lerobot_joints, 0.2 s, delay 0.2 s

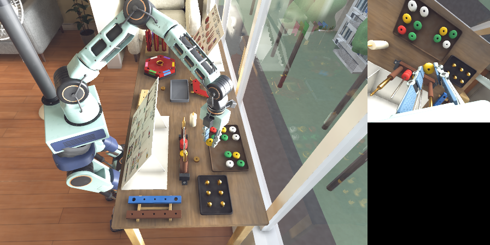R joints -3 49 -52 94 44 59 -88, 483 -279 153, 0 0 -100, 43 -90 0, 33. Torso joints 375. Base. Camera 140 -758 921, 27 60 -75, 92 -39 2
{"j1.pos": -3.1, "j2.pos": 49.0, "j3.pos": -51.8, "j4.pos": 93.8, "j5.pos": 43.7, "j6.pos": 59.3, "j7.pos": -88.3, "grip.pos": 24, "t1.pos": 375.0, "forward.pos": 0.0, "left.pos": 0.0, "turn_left.pos": 0.0}

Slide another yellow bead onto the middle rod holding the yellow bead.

{"j1.pos": -6.7, "j2.pos": 39.7, "j3.pos": -53.1, "j4.pos": 101.9, "j5.pos": 36.9, "j6.pos": 57.6, "j7.pos": -104.1, "grip.pos": 14, "t1.pos": 375.6, "forward.pos": 0.0, "left.pos": 0.0, "turn_left.pos": 0.0}
